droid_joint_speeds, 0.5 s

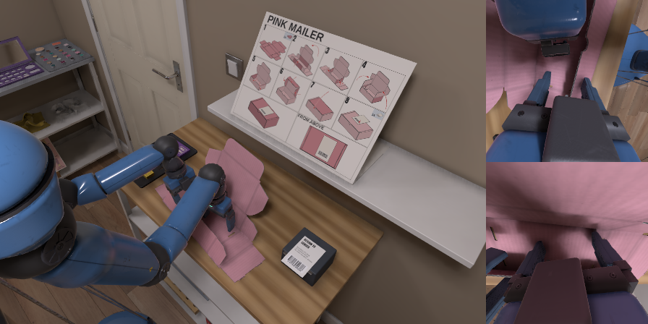R joints -21 19 73 -1 -90 10, 526 -46 865, 5 0 -100, 18 -98 0, 93. L joints -13 10 90 15 -94 -81, 496 63 898, 5 -27 -96, -99 8 -7, 61. Torso joints 779. Base. Camera 86 -591 1808, 52 50 -70, 69 -72 0

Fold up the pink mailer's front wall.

[0.00, 0.00, 0.01, 0.00, 0.00, 0.00, 0.00, 0.06, -0.22, 0.50, 0.07, -0.29, 0.06, 0.46, 0.000, 0.000, 0.000, 0.000]
